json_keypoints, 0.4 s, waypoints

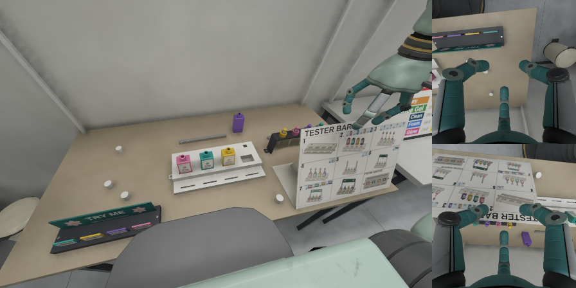R 337 -457 1149, 0 0 -100, 43 91 0, 59, tips 0 -37 146, 32 19 146, -32 19 147. L 334 459 1100, -1 0 -100, -42 91 0, 58, tips 0 37 147, 32 -18 146, -33 -18 147. Base. Head -12 48. Camera 101 -16 1400, 66 -14 -74, -21 -98 0
{"right": {"points": [336.9, -456.7, 1269.4, 319.9, -492.2, 1149.4, 353.4, -420.9, 1149.5], "thumb": [0.0, -37.2, 146.3], "index": [32.4, 18.9, 146.1], "middle": [-32.4, 18.9, 146.5]}, "left": {"points": [335.2, 459.6, 1219.7, 317.8, 494.7, 1099.7, 350.9, 424.2, 1099.6], "thumb": [0.0, 37.1, 146.8], "index": [31.7, -18.1, 146.3], "middle": [-32.6, -17.8, 146.5]}, "base": [0.0, 0.0, 0.000], "head": [-0.208, 0.830]}

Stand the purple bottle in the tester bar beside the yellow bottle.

{"right": {"points": [459.6, -387.5, 1233.6, 450.5, -427.8, 1113.6, 477.6, -350.0, 1113.7], "thumb": [0.0, -39.5, 146.2], "index": [33.3, 19.8, 146.1], "middle": [-34.0, 19.7, 146.5]}, "left": {"points": [335.9, 460.0, 1219.2, 318.5, 495.2, 1099.3, 351.7, 424.4, 1099.2], "thumb": [0.0, 37.5, 146.1], "index": [32.5, -17.4, 146.7], "middle": [-33.1, -17.9, 146.3]}, "base": [0.1, -0.1, 0.001]}
